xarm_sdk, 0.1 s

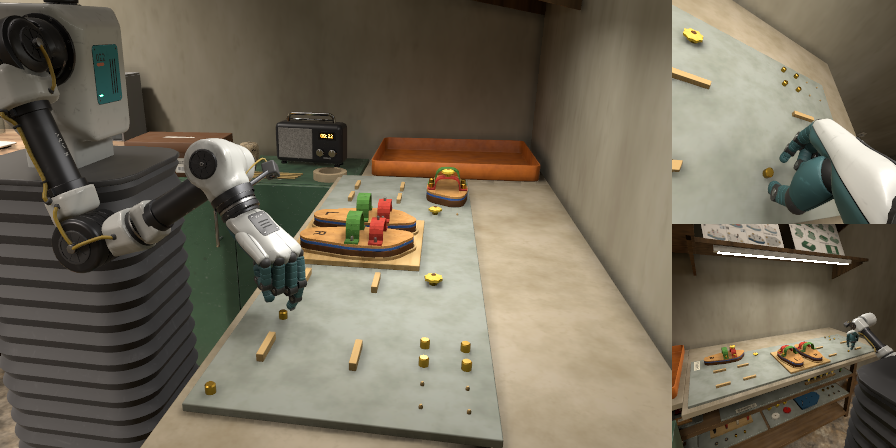R 497 -295 48, 0 0 -100, 90 -43 -1, 15, tips 15 26 124, 15 68 125, 6 44 74, -10 40 66, -21 39 59. Base. Camera 721 -1027 429, -17 93 -33, 98 18 -1
arm.set_servo_cartesian([496.8, -295.5, 48.2, -179.7, -0.1, 64.7])
arm.set_gripper_position(134)
arm.move_thumb(15.3, 25.8, 124.1)
arm.move_index(15.2, 68.2, 125.0)
arm.move_middle(6.5, 43.8, 74.2)
arm.move_ring(-9.8, 40.0, 65.9)
arm.move_little(-21.5, 39.4, 59.2)
base.move(0.0, 0.0, 0.0)

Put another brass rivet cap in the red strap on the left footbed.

arm.set_servo_cartesian([498.2, -294.3, 43.4, -179.7, -0.1, 64.7])
arm.set_gripper_position(128)
arm.move_thumb(15.2, 26.0, 124.1)
arm.move_index(15.1, 67.7, 125.0)
arm.move_middle(6.3, 43.1, 73.7)
arm.move_ring(-9.8, 39.9, 65.7)
arm.move_little(-21.2, 39.3, 58.6)
base.move(-0.1, 0.2, 0.0)
